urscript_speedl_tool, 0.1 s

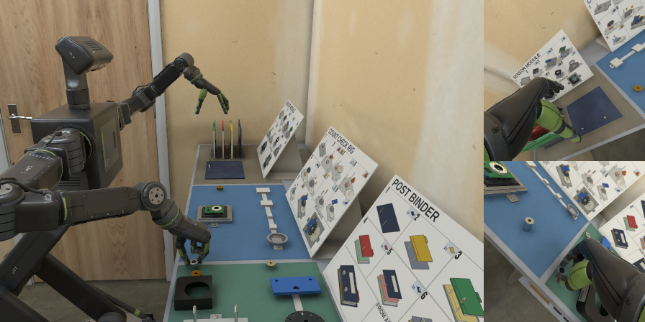R -116 544 832, -1 100 0, 95 1 31, 8, tips 15 28 124, 16 59 126, 7 44 65, -10 41 58, -21 40 53. L -123 300 1544, 1 100 0, -100 1 -6, 96, tips 15 12 123, 21 -106 124, 4 -106 125, -13 -107 122, -28 -104 102. Base. Camera 565, 0 32 95, 100 -1 0

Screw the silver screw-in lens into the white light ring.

speedl(in_tool([0.013, 0.005, -0.132, 0.00, 0.00, 0.00]), a=5) # right
rq_move(255) # right
set_thumb([0.000, 0.000, 0.000]) # right
set_index([0.000, 0.000, 0.000]) # right
set_middle([0.000, 0.000, 0.000]) # right
set_ring([0.000, 0.000, 0.000]) # right
set_little([0.000, 0.000, 0.000]) # right
speedl(in_tool([0.000, 0.000, 0.000, 0.00, 0.00, 0.00]), a=5) # left
rq_move(0) # left
set_thumb([0.000, 0.000, 0.000]) # left
set_index([0.000, 0.000, 0.000]) # left
set_middle([0.000, 0.000, 0.000]) # left
set_ring([0.000, 0.000, 0.000]) # left
set_little([0.000, 0.000, 0.000]) # left
set_base([0.000, 0.000, 0.00])
